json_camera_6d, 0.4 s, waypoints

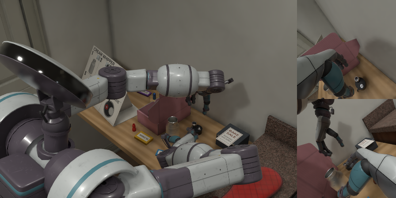R 143 167 1760, -23 -24 94, 97 -18 19, 92, tips 21 2 154, 30 114 155, 6 114 154. L 244 36 1794, 2 79 61, 58 49 -66, 76, tips 21 -10 153, 34 -106 155, 9 -106 154. Base. Camera 1299, -3 -80 -60
{"right": {"position": [0.143, 0.167, 1.760], "rotation": [-0.122, -0.954, -0.273, 0.966, -0.177, 0.188], "gripper": 0.092, "thumb": [0.021, 0.002, 0.154], "index": [0.030, 0.114, 0.155], "middle": [0.006, 0.114, 0.154]}, "left": {"position": [0.244, 0.036, 1.794], "rotation": [0.816, -0.367, 0.446, 0.577, 0.486, -0.656], "gripper": 0.076, "thumb": [0.021, -0.010, 0.153], "index": [0.034, -0.106, 0.155], "middle": [0.009, -0.106, 0.154]}, "base": [0.000, 0.000, 0.000]}

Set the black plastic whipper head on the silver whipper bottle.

{"right": {"position": [0.141, 0.168, 1.767], "rotation": [-0.122, -0.954, -0.273, 0.966, -0.178, 0.188], "gripper": 0.092, "thumb": [0.021, 0.002, 0.153], "index": [0.030, 0.114, 0.155], "middle": [0.006, 0.114, 0.154]}, "left": {"position": [0.243, 0.106, 1.858], "rotation": [0.818, -0.370, 0.441, 0.575, 0.487, -0.657], "gripper": 0.076, "thumb": [0.021, -0.009, 0.153], "index": [0.034, -0.106, 0.155], "middle": [0.009, -0.106, 0.154]}, "base": [0.000, 0.000, 0.000]}
